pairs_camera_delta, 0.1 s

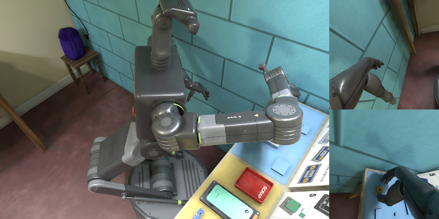R 534 -37 1106, 8 66 75, 93 -32 18, 37, tips 15 21 124, 23 73 126, 6 73 125, -10 40 66, -21 39 60. L 196 -61 1465, 9 66 75, -99 12 1, 96, tips 15 12 123, 21 -106 124, 4 -106 125, -13 -107 122, -28 -104 102. Base. Camera 1688, -9 -65 -75

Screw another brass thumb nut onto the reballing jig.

R: position x=+0 y=+3 z=+4 grip=-1 thumb thumb_x=+0 thumb_y=+0 thumb_z=+0 index index_x=+0 index_y=+0 index_z=+0 middle middle_x=+0 middle_y=+0 middle_z=+0 ring ring_x=+0 ring_y=+0 ring_z=+0 little little_x=+0 little_y=+0 little_z=-1 | L: position x=+0 y=+0 z=+0 | base forward=+0 left=+0 turn_left=+0.0
